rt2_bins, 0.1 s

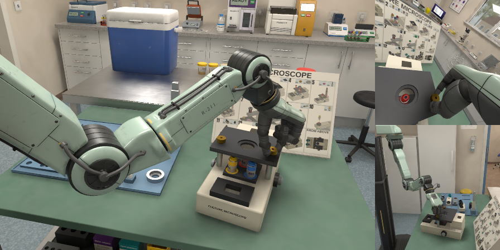R 420 -607 169, 1 -1 -100, 43 -90 2, 8, tips 19 36 149, 21 74 150, 8 53 76, -14 51 68. Camera -233 -367 561, 89 -2 -45, -1 -100 3

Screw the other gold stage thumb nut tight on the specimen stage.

0 128 128 128 128 128 128 255 127 118 131 127 137 131 128 129 129 128 128 129
